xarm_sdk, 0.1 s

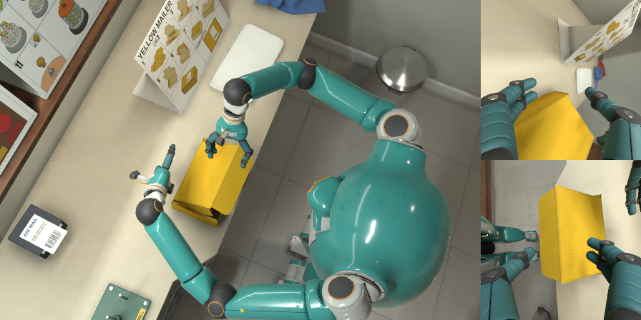R 445 -31 1033, -13 43 -89, 99 -3 -16, 80, tips 0 -49 145, 12 48 147, -12 48 147. L 615 29 972, 20 -80 -57, -14 -60 79, 75, tips 0 46 145, 12 -45 147, -12 -45 147. Base. Camera 337 452 2390, 5 -34 -94, -92 -37 9
right.set_servo_cartesian([445.3, -30.6, 1032.6, -170.0, -24.8, 83.8])
right.set_gripper_position(541)
right.move_thumb(0.0, -49.2, 145.3)
right.move_index(11.5, 48.2, 147.0)
right.move_middle(-11.5, 48.1, 146.9)
left.set_servo_cartesian([614.7, 29.2, 971.7, 125.7, -13.3, 4.4])
left.set_gripper_position(503)
left.move_thumb(0.0, 46.4, 145.2)
left.move_index(11.5, -45.3, 146.8)
left.move_middle(-11.5, -45.2, 146.7)
base.move(0.0, 0.0, 0.0)

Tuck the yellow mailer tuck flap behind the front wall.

right.set_servo_cartesian([443.6, -0.6, 1023.4, -170.4, -22.3, 85.8])
right.set_gripper_position(546)
right.move_thumb(0.0, -49.0, 145.3)
right.move_index(11.5, 48.8, 147.0)
right.move_middle(-11.5, 47.9, 146.8)
left.set_servo_cartesian([613.7, 6.7, 936.9, 129.0, -2.9, 11.3])
left.set_gripper_position(507)
left.move_thumb(0.0, 46.3, 145.2)
left.move_index(11.5, -45.0, 146.1)
left.move_middle(-11.5, -45.0, 146.9)
base.move(-0.2, 0.0, 0.0)
